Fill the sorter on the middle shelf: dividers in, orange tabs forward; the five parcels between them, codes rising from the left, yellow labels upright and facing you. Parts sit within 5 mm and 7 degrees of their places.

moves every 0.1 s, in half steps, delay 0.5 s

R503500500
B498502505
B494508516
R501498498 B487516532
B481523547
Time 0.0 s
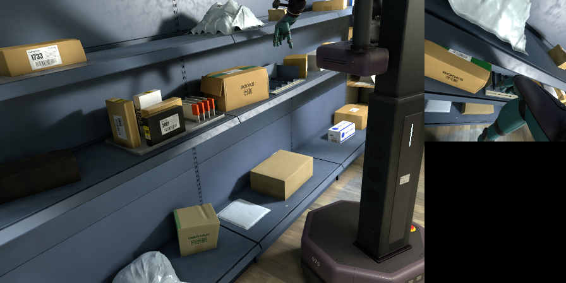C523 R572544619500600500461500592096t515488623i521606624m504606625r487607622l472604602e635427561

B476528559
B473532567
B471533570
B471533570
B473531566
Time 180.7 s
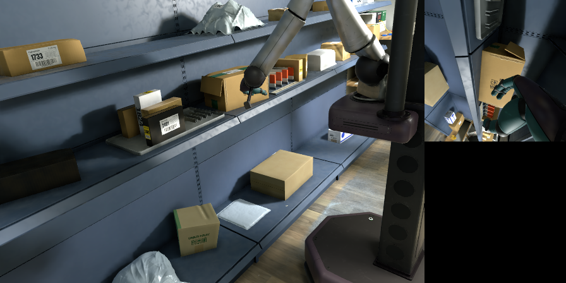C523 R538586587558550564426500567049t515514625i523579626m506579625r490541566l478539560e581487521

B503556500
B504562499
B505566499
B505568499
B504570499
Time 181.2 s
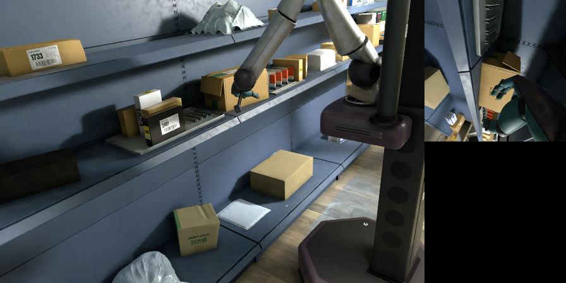C523 R525586576558550564426500567049t515514625i523579626m506579625r490541566l478539560e566487508

B504571499
B505570499
B505567500
B504564500
B504560499
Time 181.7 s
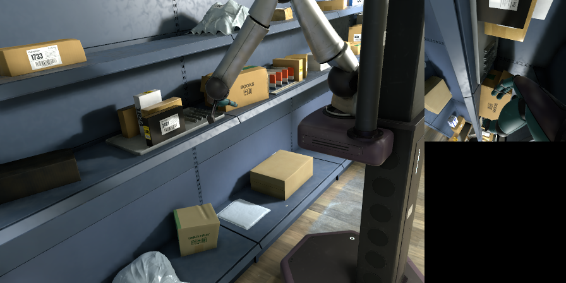C523 R500586553559550564426500568049t515514625i523579626m506579625r490541566l478539560e540487484

B504555499
B503548499
B503541499
B502533500
B502524500
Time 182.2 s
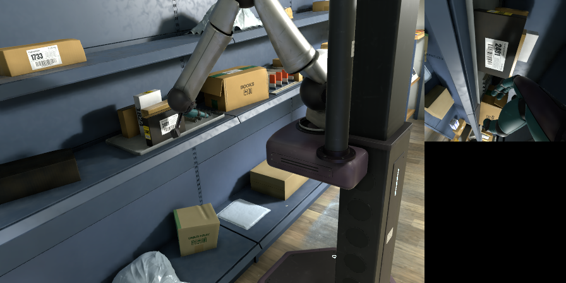C523 R473586528559550564426500568049t515514625i523579626m506579625r490541566l478539560e514487460

B501515500
hold
hold
hold
R483500494503500497500 B500501500
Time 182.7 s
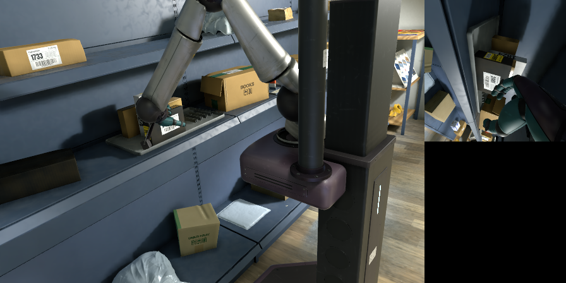C523 R457586513559550564427500568049t515514625i523579626m506579625r490541566l478539560e499487447

R463502486509498493500
R434506481516498487500
R417508481520498482500
R406508489522498481500
R401508501522498481500
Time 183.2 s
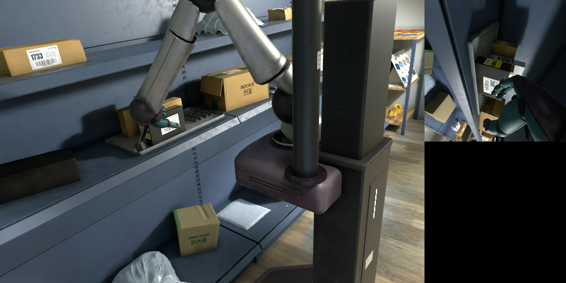C523 R455586512559550564427500568049t515514625i523579626m506579625r490541566l478539560e497488446

R401508518522500481500
R405508530522500483500e426594497
R419506533519500484500
R439504526515500489500
R464502516509500493500
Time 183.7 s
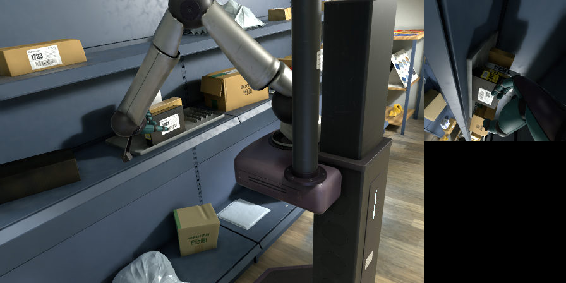C523 R440587509563536569426500567049t515514625i523579626m506579625r490541566l478539560e484500442

R484500509
hold
hold
hold
hold
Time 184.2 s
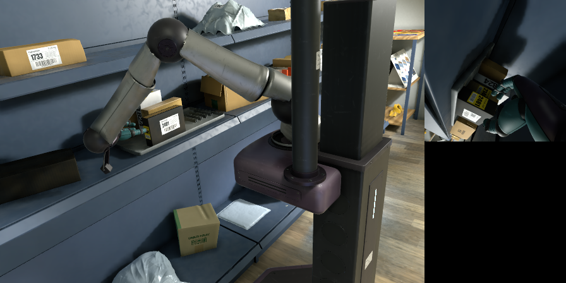C523 R423588514566519572426500568049t515514625i523579626m506579625r490541566l478539560e472515443

hold
hold
R504498501
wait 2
R513502516
R523504528500498500500
R534508541
R539508543
R543510544
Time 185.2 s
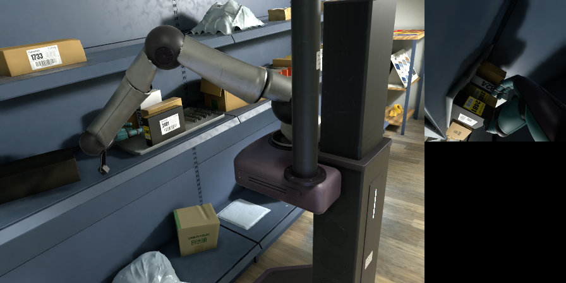C523 R422588515566518573426500568049t515514625i523579626m506579625r490541566l478539560e472516443

R543508544
R538508540e503494510
R532506534e502496505
R522504521
R513500511
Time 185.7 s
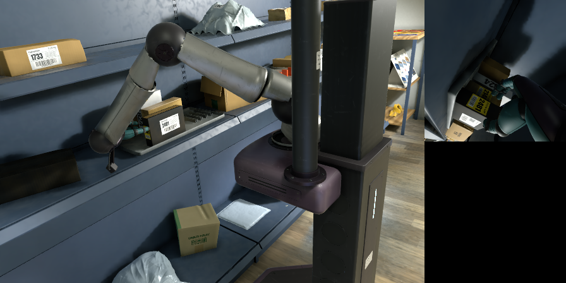C523 R427590522566517573426500567049t515514625i523579626m506579625r490541566l478539560e473514446

hold
hold
hold
Rt500505500i500494500m500495500
hold
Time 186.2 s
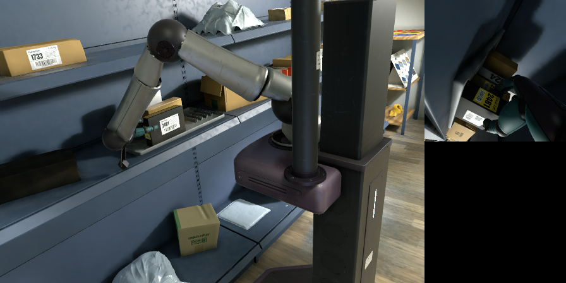C523 R433591528566517573426500567049t515514625i523579626m506579625r490541566l478539560e473512447

Rt500505500i500494500m500495500
Rt500504500i500493500m500495500
Rt500504500i500493500m500495500
Rt500504500i500497499m500495500
Rt499500500m500494500
Rt501514497i500490498m500494498r500500498l500500499
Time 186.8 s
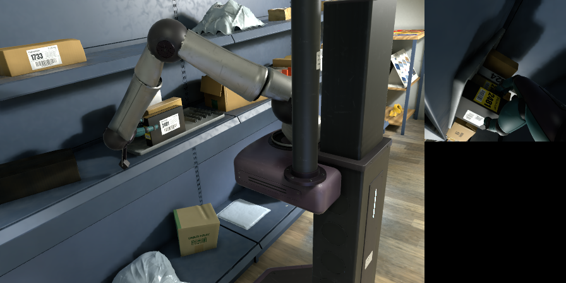C523 R433591528566517573426500567040t515519625i523573626m506574625r490541566l478539560e473512447

Rt502528492i499483496m500488495r500500497l501500497
Rt504540485i498478493m499484492
Rr500500497
Rt504539485i497478493m499482493r500500497l501501497
hold
